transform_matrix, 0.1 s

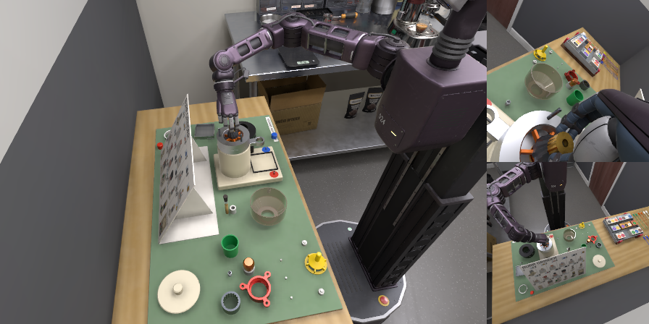R 516 -212 1038, 0 -1 -100, -2 100 -1, 20, tips 12 20 105, 21 53 106, 5 53 106, -9 34 55, -18 33 50. Base. Camera 595 539 1665, -10 -68 -73, -99 17 -2
matrix: -1.000 -0.020 0.005 0.516 -0.020 1.000 -0.005 -0.212 -0.005 -0.006 -1.000 1.038; gripper: 0.020; thumb: 0.012 0.020 0.105; index: 0.021 0.053 0.106; middle: 0.005 0.053 0.106; ring: -0.009 0.034 0.055; little: -0.018 0.033 0.050
base: 0.000 0.000 0.000

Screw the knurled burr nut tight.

matrix: -0.987 0.163 0.002 0.516 0.163 0.987 -0.003 -0.213 -0.003 -0.003 -1.000 1.038; gripper: 0.002; thumb: 0.015 0.044 0.097; index: 0.019 0.044 0.102; middle: 0.005 0.043 0.101; ring: -0.009 0.034 0.053; little: -0.017 0.033 0.048
